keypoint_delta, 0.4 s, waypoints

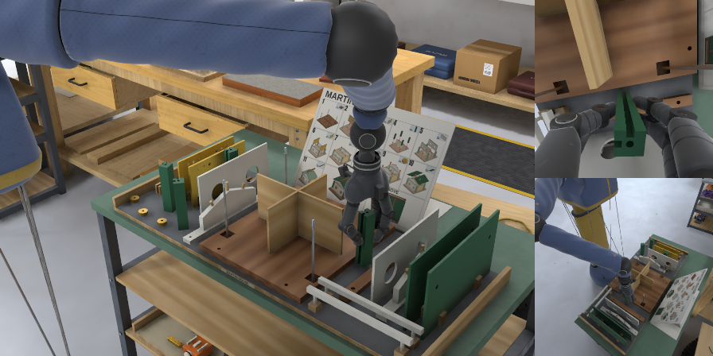R 201 866 1273, 2 100 2, 83 -3 55, 21, tips 0 -20 175, 15 23 178, -15 23 178. Base. Camera 968, -1 49 87, 100 3 0

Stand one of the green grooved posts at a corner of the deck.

R516354554514499506486500495t500528486i500476490m500474490 B500500500
